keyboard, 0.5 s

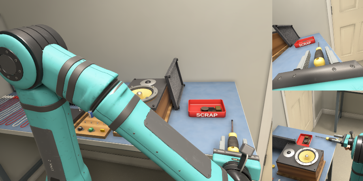R 245 436 459, 40 6 91, 92 0 -40, 50. Camera 476, -6 42 91, 99 15 0

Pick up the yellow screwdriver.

> d6 f14 w13
